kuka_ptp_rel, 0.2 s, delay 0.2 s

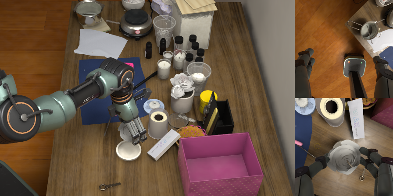R joints -15 41 97 34 -73 111, 378 -468 94, 13 -10 -99, -26 -96 6, 59, tips 0 -37 145, 12 42 147, -12 37 147. L joints 53 0 54 0 -107 90, 656 237 306, 0 0 -100, 0 -100 0, 126, tips 0 75 145, 12 -74 147, -12 -74 147. Torso joints 815. Camera -268 -1100 1185, 51 46 -73, 69 -73 3

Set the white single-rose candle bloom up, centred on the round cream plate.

R: PTP_REL {A1 0.10, A2 -0.56, A3 -0.61, A4 -0.43, A5 0.42, A6 -0.38}
R: GRIP(44.4)
L: PTP_REL {A1 -0.08, A2 0.01, A3 0.18, A4 0.01, A5 -0.09, A6 0.00}
